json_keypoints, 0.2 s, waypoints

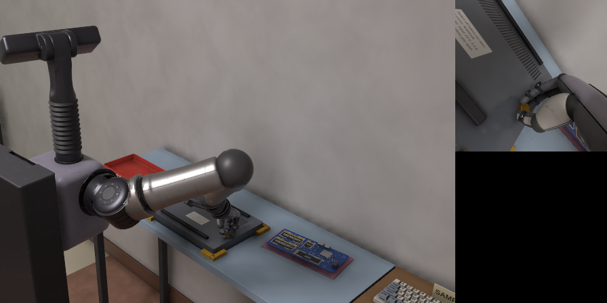R 461 -171 42, 0 0 -100, 100 2 0, 10, tips 13 28 104, 20 50 105, 5 50 105, -8 36 47. Base. Camera -658 -1067 991, 70 57 -43, 64 -77 3
{"arm": {"points": [461.6, -171.1, 162.5, 446.4, -171.5, 42.5, 475.9, -170.9, 42.4], "thumb": [13.2, 27.8, 103.9], "index": [19.9, 49.8, 105.1], "middle": [4.9, 50.2, 105.0], "ring": [-8.3, 35.9, 46.7]}, "base": [0.0, 0.0, 0.000]}

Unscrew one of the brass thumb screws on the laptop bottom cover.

{"arm": {"points": [460.5, -171.9, 164.4, 451.8, -175.6, 44.3, 470.5, -168.3, 44.4], "thumb": [13.8, 41.9, 98.8], "index": [19.0, 42.8, 103.0], "middle": [4.6, 42.9, 101.8], "ring": [-8.2, 35.0, 47.5]}, "base": [-0.2, 0.4, 0.001]}
